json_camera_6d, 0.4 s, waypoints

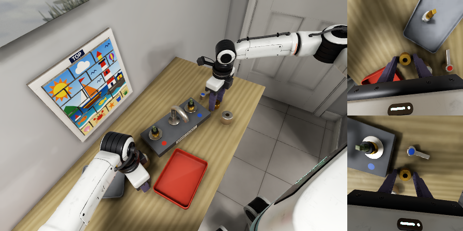R 183 -54 818, 6 59 80, 64 -64 42, 53. L -113 223 637, 6 59 81, -65 -59 48, 53. Base. Camera 660, -6 -59 -81
{"right": {"position": [0.183, -0.054, 0.818], "rotation": [-0.768, -0.487, 0.416, 0.638, -0.643, 0.424], "gripper": 0.053}, "left": {"position": [-0.113, 0.223, 0.637], "rotation": [-0.760, 0.550, -0.347, -0.648, -0.592, 0.480], "gripper": 0.053}, "base": [0.000, 0.000, 0.000]}

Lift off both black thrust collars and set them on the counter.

{"right": {"position": [0.178, -0.080, 0.781], "rotation": [-0.768, -0.489, 0.414, 0.638, -0.644, 0.423], "gripper": 0.043}, "left": {"position": [-0.114, 0.177, 0.595], "rotation": [-0.759, 0.550, -0.347, -0.648, -0.592, 0.480], "gripper": 0.043}, "base": [0.000, 0.000, 0.000]}
